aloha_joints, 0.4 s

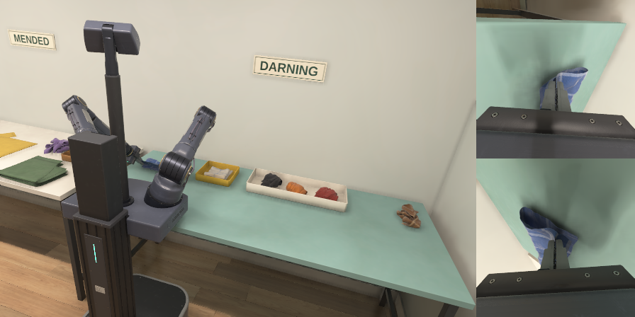R joints -8 66 9 104 3 -27 79, 536 54 32, 56 47 -68, -77 0 -64, 2. L joints 46 52 27 105 6 -7 37, 556 289 32, 62 -25 -74, 77 0 64, 2. Torso joints 558. Base. Camera -972 -731 861, 89 23 -40, 28 -96 8
[0.801, 0.910, 0.466, 1.825, 0.103, -0.126, 0.640, 0.02, -0.145, 1.155, 0.155, 1.823, 0.055, -0.473, 1.381, 0.01, 0.558, 0.000, 0.000, 0.000]

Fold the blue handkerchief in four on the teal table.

[0.792, 0.913, 0.462, 1.823, 0.106, -0.127, 0.641, 0.04, -0.149, 1.157, 0.152, 1.830, 0.055, -0.486, 1.384, 0.03, 0.558, 0.000, 0.000, 0.000]
